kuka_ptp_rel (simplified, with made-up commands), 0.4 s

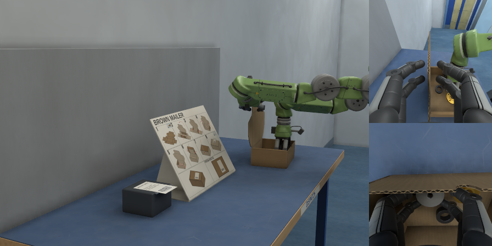R joints -23 -7 58 44 39 -117 -29, 486 -28 856, 0 -1 -100, -2 100 -1, 45, tips 18 -33 146, 18 28 145, -18 26 145, -18 -26 145. L joints 13 16 62 17 115 -129 47, 596 79 1096, 1 -93 -38, -100 -1 0, 23, tips 18 20 147, 18 -19 146, -18 -19 146, -18 20 147. Torso joints 775. Base. Camera 135 1998 1350, 37 -91 -17, -93 -38 0

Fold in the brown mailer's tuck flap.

R: GRIP(47.6)
R: SET_thumb({thumb_x 0.0, thumb_y -3.4, thumb_z -0.1})
R: SET_index({index_x 0.0, index_y 5.3, index_z 0.6})
R: SET_middle({middle_x 0.0, middle_y 3.8, middle_z -0.2})
R: SET_ring({ring_x 0.0, ring_y -4.5, ring_z 0.4})
L: PTP_REL {A1 -0.88, A2 -0.41, A3 0.14, A4 0.49, A5 -0.75, A6 1.22, A7 -0.24}
L: GRIP(23.7)
